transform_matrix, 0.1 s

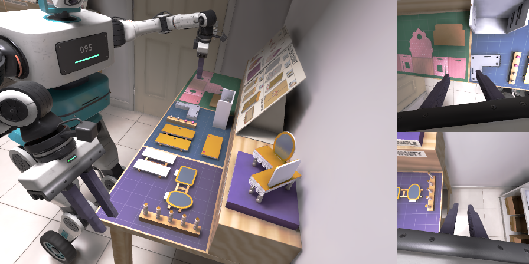R 513 -354 998, 47 4 -88, 4 -100 -2, 26. L 359 490 1004, -5 21 -98, 34 -91 -22, 70. Base. Camera 734 -554 1441, -24 77 -59, 91 40 15
right matrix: 0.884 0.039 0.465 0.513 0.025 -0.999 0.036 -0.354 0.466 -0.021 -0.884 0.998; gripper: 0.026
left matrix: 0.938 0.343 -0.054 0.359 0.346 -0.914 0.210 0.490 0.022 -0.215 -0.976 1.004; gripper: 0.070
base: 0.000 0.000 0.000

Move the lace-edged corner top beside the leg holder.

right matrix: 0.884 0.039 0.466 0.513 0.025 -0.999 0.036 -0.354 0.467 -0.020 -0.884 0.998
left matrix: 0.936 0.345 -0.062 0.351 0.351 -0.915 0.200 0.488 0.012 -0.209 -0.978 1.006
